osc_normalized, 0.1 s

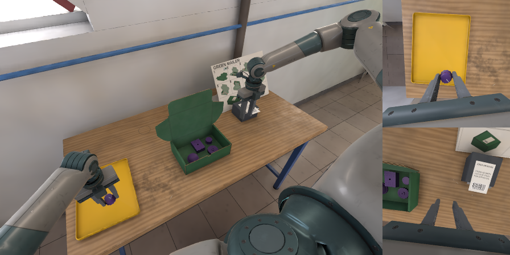R 592 -242 146, 0 -1 -100, -1 -100 1, 40. L 517 480 100, 12 2 -99, 14 -99 0, 39. Base. Camera 91 336 762, 64 -33 -70, -48 -88 -3

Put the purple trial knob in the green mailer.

[0.000, 0.000, 0.000, 0.000, 0.000, 0.000, 0.37, 0.045, -0.166, 0.019, 0.000, 0.001, -0.017, 0.54, 0.000, 0.000, 0.000]
